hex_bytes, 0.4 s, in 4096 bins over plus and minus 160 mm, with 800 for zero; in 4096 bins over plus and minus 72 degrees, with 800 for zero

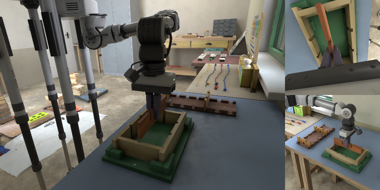R 23 230 457, 0 100 -1, -90 0 43, 7. Base. Camera 320, -2 35 94, 100 4 0

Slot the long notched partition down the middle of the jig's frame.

81480B8A38157F8800FF8800800800
